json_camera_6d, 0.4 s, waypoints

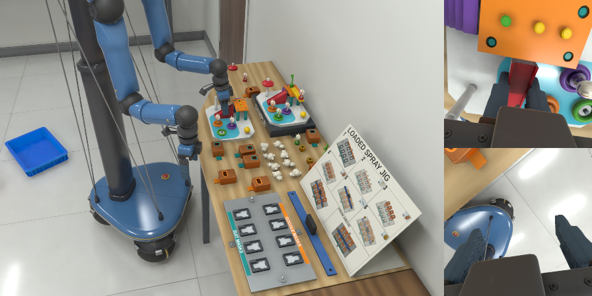R -118 67 1456, -1 77 64, -23 62 -75, 94. L 14 -172 1823, 12 74 66, 18 63 -75, 25. Base. Camera 1894, 1 -76 -64
{"right": {"position": [-0.118, 0.067, 1.456], "rotation": [0.973, 0.157, -0.169, -0.230, 0.624, -0.747], "gripper": 0.094}, "left": {"position": [0.014, -0.172, 1.823], "rotation": [0.975, -0.212, 0.059, 0.184, 0.635, -0.750], "gripper": 0.025}, "base": [0.000, 0.000, 0.000]}

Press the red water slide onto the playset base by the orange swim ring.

{"right": {"position": [-0.118, 0.067, 1.456], "rotation": [0.973, 0.156, -0.169, -0.230, 0.624, -0.747], "gripper": 0.094}, "left": {"position": [0.014, -0.173, 1.822], "rotation": [0.975, -0.213, 0.059, 0.184, 0.635, -0.750], "gripper": 0.035}, "base": [0.000, 0.000, 0.000]}
